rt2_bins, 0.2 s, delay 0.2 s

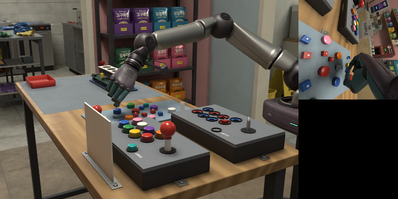R 738 -109 38, 45 -23 -86, 45 89 0, 3, tips 17 33 106, 18 60 108, 6 44 70, -10 41 62, -22 39 56. Camera 1038 922 363, -36 -89 -28, -92 38 -1

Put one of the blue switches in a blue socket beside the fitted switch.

0 106 156 133 127 128 102 252 129 129 128 129 128 127 128 128 128 128 128 128 128 128 128
